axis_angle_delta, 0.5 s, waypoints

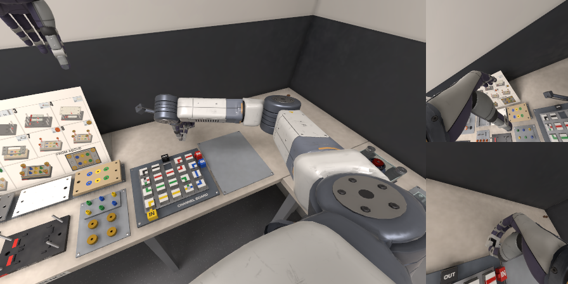R 608 -268 941, 1 0 -100, 65 -76 0, 24, tips 15 25 124, 24 64 126, 6 65 125, -10 42 58, -22 41 52. L 624 -30 1295, 0 0 -100, -100 0 0, 96, tips 15 12 123, 21 -106 124, 4 -106 125, -13 -107 122, -28 -104 102. Base. Camera 114 -49 1430, 56 -42 -71, -61 -79 0

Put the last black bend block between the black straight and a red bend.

right position: -4.3 7.6 -0.6; rotation: 0.00 0.01 -1.00 34.4; gripper: 0.9; thumb: 0.1 0.8 -0.2; index: 0.0 -0.4 -0.1; middle: 0.0 -0.3 -0.1; ring: 0.0 -0.1 0.1; little: 0.0 0.0 0.0
left position: 0.0 0.0 0.0
base: 0.0 0.0 0.0
